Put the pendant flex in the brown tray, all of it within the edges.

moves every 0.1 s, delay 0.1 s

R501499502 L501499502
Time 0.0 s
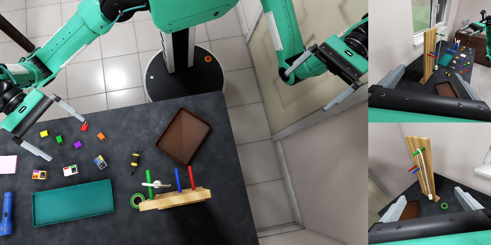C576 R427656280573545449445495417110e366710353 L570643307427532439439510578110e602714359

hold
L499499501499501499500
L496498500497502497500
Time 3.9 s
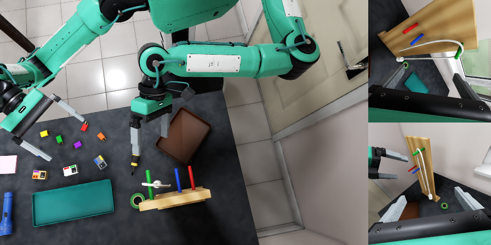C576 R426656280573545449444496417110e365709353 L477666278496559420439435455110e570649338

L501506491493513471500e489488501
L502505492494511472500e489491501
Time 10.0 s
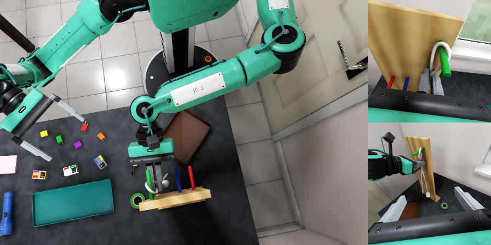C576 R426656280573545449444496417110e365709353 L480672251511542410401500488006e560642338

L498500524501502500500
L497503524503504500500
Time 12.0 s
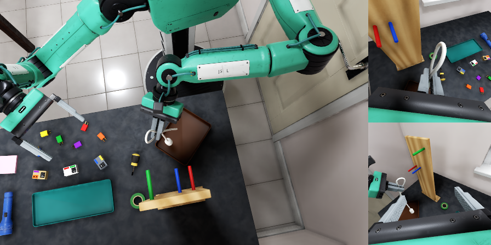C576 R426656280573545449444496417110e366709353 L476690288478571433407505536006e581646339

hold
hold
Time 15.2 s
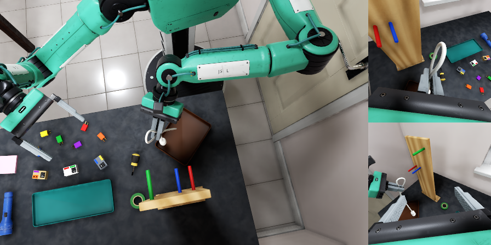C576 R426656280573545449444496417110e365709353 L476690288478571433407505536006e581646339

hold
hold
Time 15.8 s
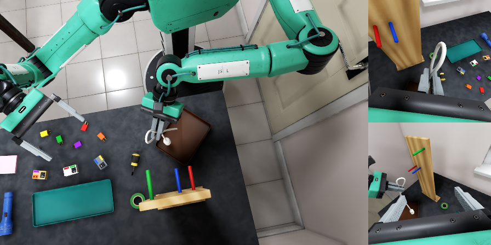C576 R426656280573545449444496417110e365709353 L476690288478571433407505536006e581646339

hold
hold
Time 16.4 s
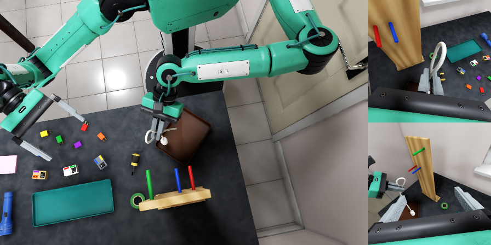C576 R426656280573545449444495417110e365709353 L476690288478571433407505536006e581646339

hold
hold
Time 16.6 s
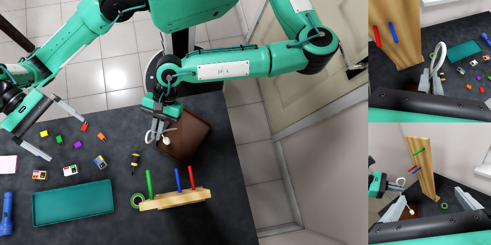C576 R426656280573545449444495417110e365709353 L476690288478571433407505536006e581646339

hold
hold
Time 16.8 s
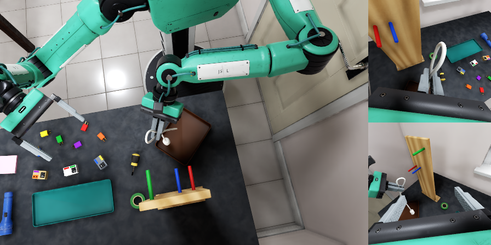C576 R426656280573545449444495417110e365709353 L476690288478571433407505536006e581646339

hold
hold
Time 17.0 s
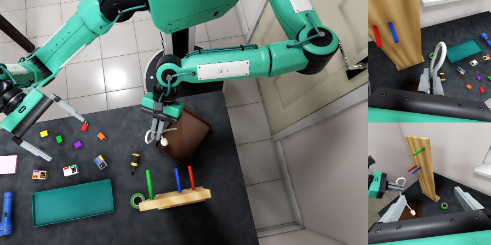C576 R426656280573545449444496417110e365709353 L476690288478571433407505536006e581646339

hold
hold
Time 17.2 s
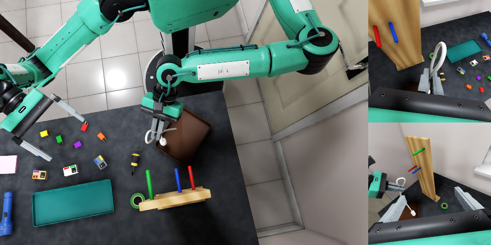C576 R426656280573545449444496417110e365709353 L476690288478571433407505536006e581646339

hold
hold
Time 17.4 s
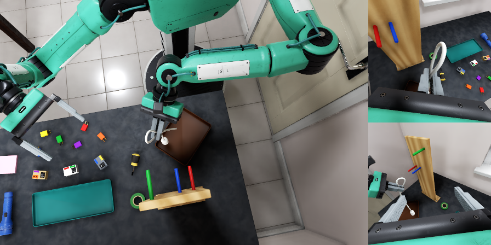C576 R426656280573545449444496417110e365709353 L476690288478571433407505536006e581646339

hold
hold
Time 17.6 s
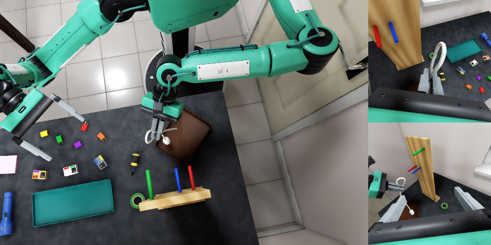C576 R426656280573545449444495417110e365709353 L476690288478571433407505536006e581646339

hold
hold
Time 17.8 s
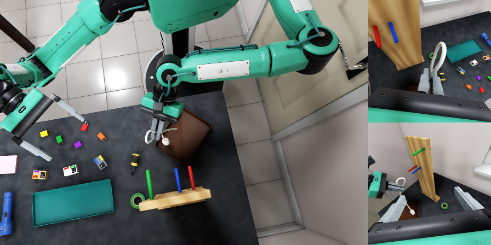C576 R426656280573545449444496417110e365709353 L476690288478571433407505536006e581646339

hold
hold
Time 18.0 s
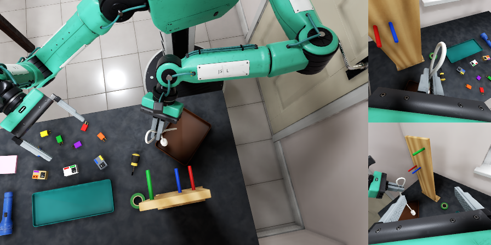C576 R426656280573545449444496417110e365709353 L476690288478571433407505536006e581646339

hold
hold
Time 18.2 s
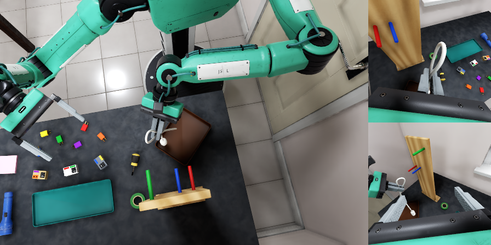C576 R426656280573545449444495417110e365709353 L476690288478571433407505536006e581646339

hold
hold
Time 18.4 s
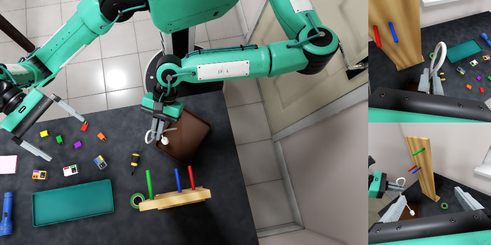C576 R426656280573545449444496417110e365709353 L476690288478571433407505536006e581646339

hold
hold
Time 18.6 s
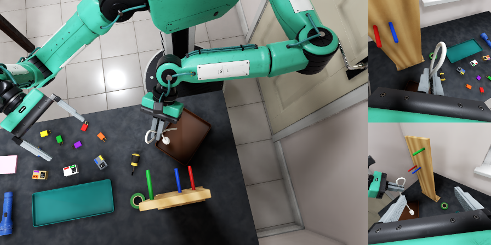C576 R426656280573545449444496417110e365709353 L476690288478571433407505536006e581646339

hold
hold
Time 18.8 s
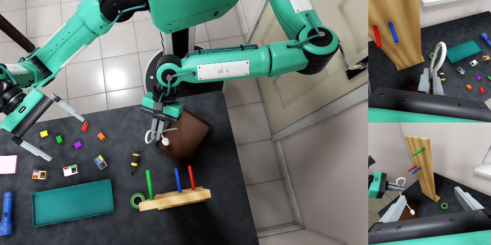C576 R426656280573545449444496417110e365709353 L476690288478571433407505536006e581646339

hold
hold
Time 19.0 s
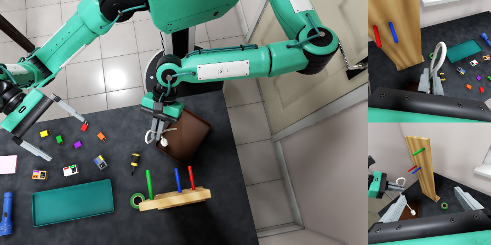C576 R426656280573545449444495417110e365709353 L476690288478571433407505536006e581646339

hold
hold
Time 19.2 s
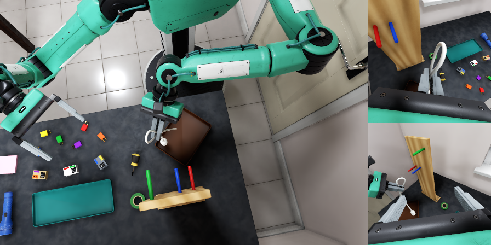C576 R426656280573545449444496417110e365709353 L476690288478571433407505536006e581646339

hold
hold
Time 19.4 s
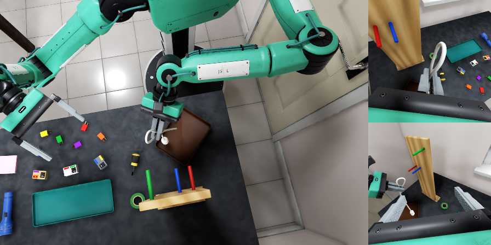C576 R426656280573545449444495417110e365709353 L476690288478571433407505536006e581646339

hold
hold
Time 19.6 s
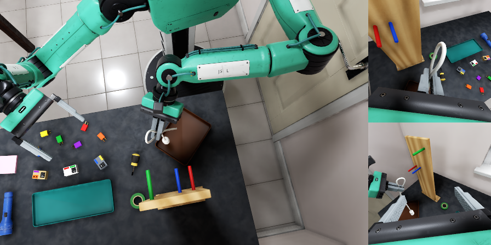C576 R426656280573545449444495417110e365709353 L476690288478571433407505536006e581646339

hold
L501500502
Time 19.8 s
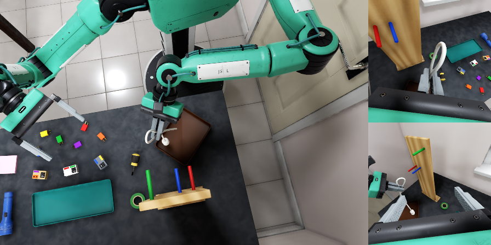C576 R426656280573545449444496417110e365709353 L476690288478571433407505536006e581646339

L503507505500499500500
L506516507501498501500
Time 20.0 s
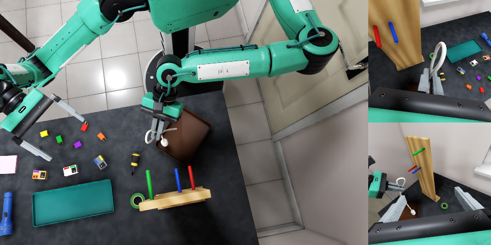C576 R426656280573545449444496417110e365709353 L476691288478571433407505536006e581647339

L509525510502497502500
L511531512503496503500
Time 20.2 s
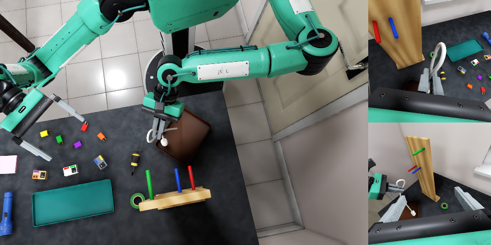C576 R426656280573545449444496417110e365709353 L478695290478571433406503534006e583650339

L511534513503496503500
L511534514503496503500
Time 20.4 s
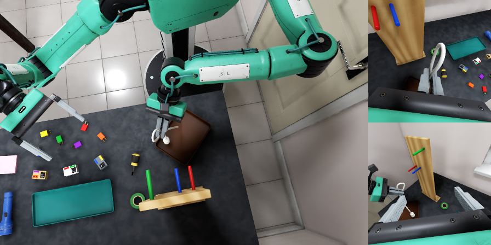C576 R427656280573545449445496417110e365709353 L480702292479572434405501531006e585655339

L512535514504495503500
L512535514505494504500
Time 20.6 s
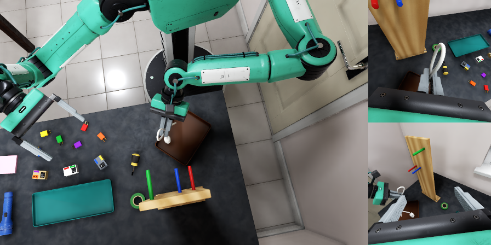C576 R426656280573545449445495417110e366709353 L482710295479573435404498528006e587659339

L513535513506493504500
L515534512506494503500
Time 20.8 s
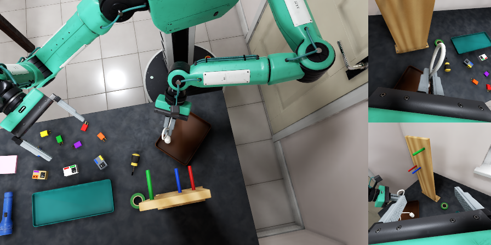C576 R426656280573545449445495417110e366709353 L485718298480575437403494524006e589665340

L517533506506497499500
L518532498506502495500
